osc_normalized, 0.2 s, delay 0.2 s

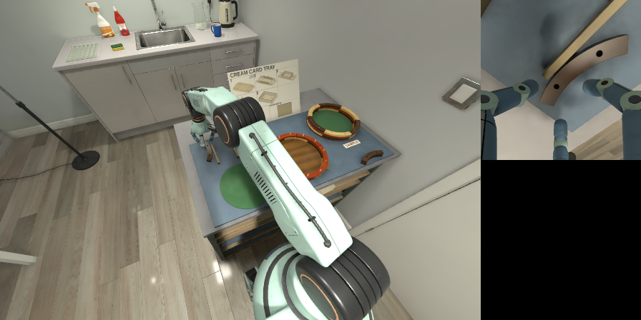R 662 127 50, -1 0 -100, -25 97 1, 59, tips 0 -38 147, 33 19 147, -33 19 147. Base. Head -22 53. Camera 38 182 696, 56 -23 -80, -37 -93 0

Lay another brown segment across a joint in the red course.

[0.003, 0.000, -0.046, 0.000, 0.000, 0.000, 0.38, 0.000, 0.015, -0.001, -0.017, -0.008, -0.004, 0.006, -0.001, -0.009, 0.000, 0.000, 0.000, 0.000, 0.000]
